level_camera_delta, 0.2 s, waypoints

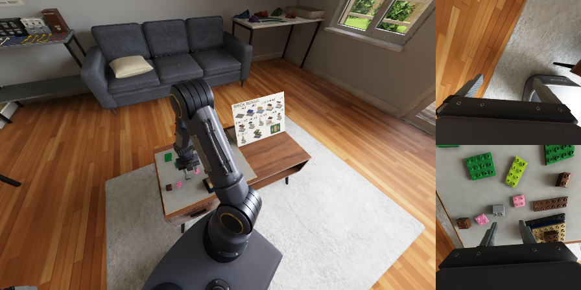R -151 724 409, 1 100 0, 94 -1 34, 45. L -625 647 -107, 0 100 0, 66 0 75, 110. Base. Head -49 50. Camera 1244, 0 77 64, 100 0 0

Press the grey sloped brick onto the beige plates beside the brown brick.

R473522505500503501500 L500500500 B500500500
